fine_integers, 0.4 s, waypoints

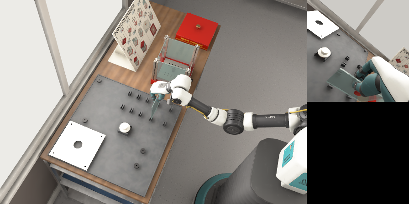R 705 -165 181, 3 0 -100, 100 -5 3, 0, tips 14 38 124, 23 51 126, 4 51 126, -10 43 56, -22 41 51. Base. Camera 531 684 1583, 11 -51 -86, -94 -34 8
70540,-16541,18071,22593,21551,255,0,1377,3777,12433,2269,5104,12593,410,5140,12552,-998,4283,5560,-2171,4139,5077,0,0,0

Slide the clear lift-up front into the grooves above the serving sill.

67526,-22845,31024,21985,21256,1062,58,1788,6034,11495,2005,3831,12073,491,4060,11974,-1009,4325,5532,-2102,4057,5128,-4,0,-2
